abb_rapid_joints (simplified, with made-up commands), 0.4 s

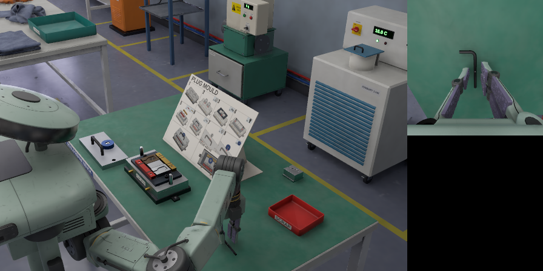R joints 83 105 -74 118 -69 97 -45, 600 -143 32, -1 0 -100, 99 -11 -1, 24. Torso joints 506. Base. Camera -38 -960 984, 48 72 -50, 83 -56 0
MoveAbsJ [82.9,104.8,-74.2,118.3,-69.3,96.9,-44.8], v10, fine, tool0;
g_MoveTo 24.4;
Set_torso [506.2];
Set_base [0.0,0.0,0.0];

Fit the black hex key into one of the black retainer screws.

MoveAbsJ [83.0,103.5,-76.1,119.3,-71.3,95.5,-44.5], v40, fine, tool0;
